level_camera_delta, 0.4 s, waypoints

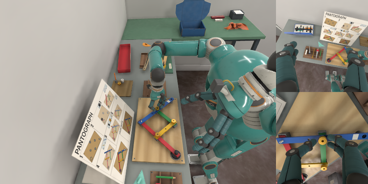R 65 750 670, 0 100 0, 76 0 65, 28, tips 0 -23 146, 12 22 147, -12 22 147. L 121 374 278, -68 73 1, -5 -6 100, 126, tips 0 75 145, 12 -74 147, -12 -74 147. Base. Camera 809, -4 68 73, 100 6 0

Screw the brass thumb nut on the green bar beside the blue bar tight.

R501500499499438500490t500505500i500494500m500495500 L500500500500500499500 B500500500
